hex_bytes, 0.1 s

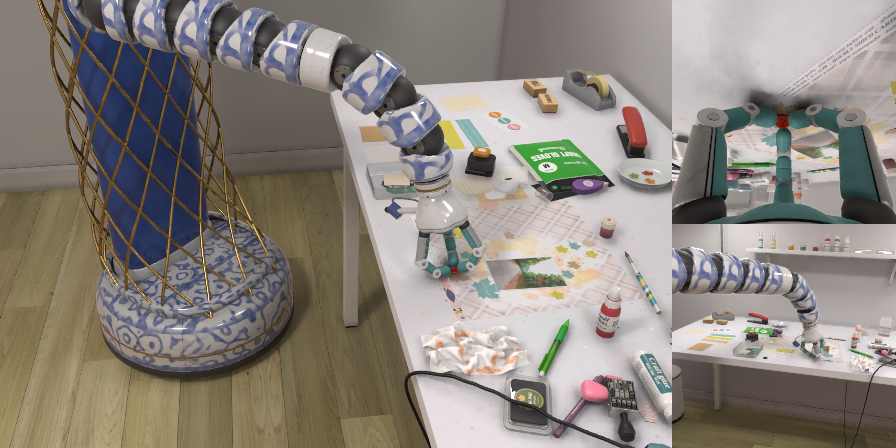R 201 791 1031, 28 94 -19, 87 -17 46, 15, tips 0 -17 132, 13 7 132, -13 7 133. Camera 1547, 0 56 83, 100 0 0

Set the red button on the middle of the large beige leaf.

800800800800800800EA98008008008017FF80D7F380D80B
